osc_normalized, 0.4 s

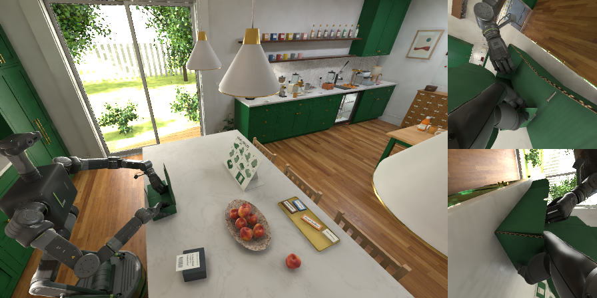R 582 -101 26, 70 3 -72, -5 100 -2, 5, tips 12 36 123, 21 56 124, 5 56 125, -13 57 121, -28 57 109. L 560 110 43, 39 2 -92, -5 100 0, 0, tips 16 -40 124, 21 -54 125, 5 -51 125, -13 -50 121, -27 -49 109. Base. Camera 658 -1024 1042, 29 80 -53, 94 -35 -1

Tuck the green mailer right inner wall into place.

[-0.001, -0.001, 0.002, -0.007, 0.009, 0.001, 0.89, -0.026, -0.089, 0.027, 0.003, 0.023, 0.007, -0.001, 0.040, 0.017, -0.002, 0.014, 0.000, 0.000, 0.013, 0.002, -0.001, -0.001, 0.002, 0.003, -0.002, -0.004, 1.00, -0.029, 0.133, 0.051, 0.006, -0.077, 0.030, 0.002, -0.043, 0.018, -0.001, -0.019, 0.007, 0.000, 0.000, 0.000, 0.000, 0.000, 0.000]
